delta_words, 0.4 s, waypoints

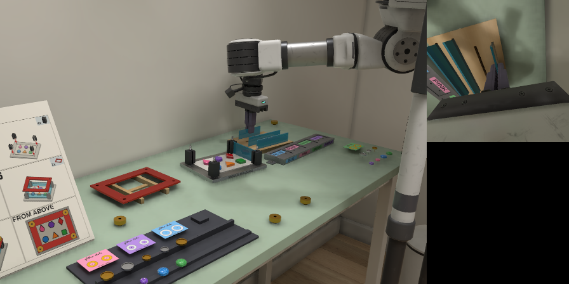R 136 458 1519, 0 100 1, -64 -1 77, 3. Base. Camera 499, 1 32 95, 100 -3 0

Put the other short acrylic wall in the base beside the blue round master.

R up 5 close 3 B500500500
